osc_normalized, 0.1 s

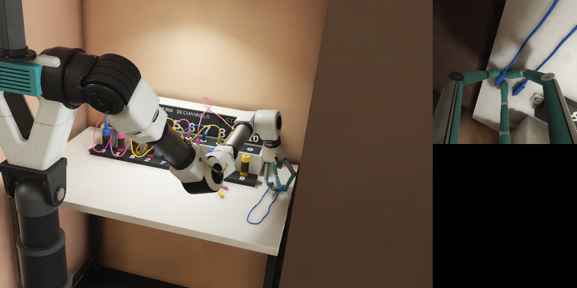R 614 -567 9, 23 -23 -95, 17 97 -19, 16, tips 0 -17 200, 7 3 195, -16 8 199. Base. Camera -886 -646 864, 88 19 -43, 25 -97 8

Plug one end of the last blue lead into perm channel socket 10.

[0.000, 0.000, 0.000, 0.000, 0.000, 0.000, 0.76, 0.000, 0.000, 0.000, 0.000, 0.000, 0.000, 0.007, 0.001, 0.002, 0.000, 0.000, 0.000]
